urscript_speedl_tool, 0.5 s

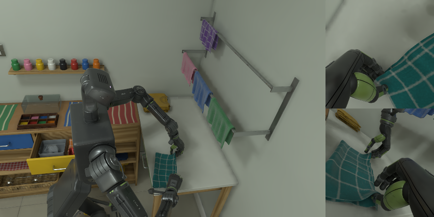R 170 1184 854, 14 85 51, 22 -53 82, 13, tips 15 33 124, 21 61 125, 4 61 125, -13 62 122, -28 64 110. L 188 1186 1074, -29 96 3, -95 -29 12, 14, tips 15 -33 124, 21 -61 125, 4 -61 125, -13 -62 122, -28 -64 109. Base. Camera 1383, 6 60 79, 100 -10 0

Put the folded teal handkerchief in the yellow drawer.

speedl(in_tool([0.000, -0.010, -0.011, 0.00, 0.00, 0.00]), a=5) # right
rq_move(196) # right
set_thumb([0.000, -0.008, 0.000]) # right
set_index([0.000, 0.005, 0.000]) # right
set_middle([0.000, 0.007, 0.000]) # right
set_ring([0.000, 0.006, 0.000]) # right
set_little([0.000, 0.006, 0.000]) # right
speedl(in_tool([-0.001, -0.005, -0.014, 0.00, 0.00, 0.00]), a=5) # left
rq_move(173) # left
set_thumb([0.000, 0.014, 0.000]) # left
set_index([0.000, -0.014, 0.000]) # left
set_middle([0.000, -0.014, 0.000]) # left
set_ring([0.000, -0.015, 0.000]) # left
set_little([0.000, -0.014, 0.000]) # left
set_base([0.000, 0.000, 0.000])
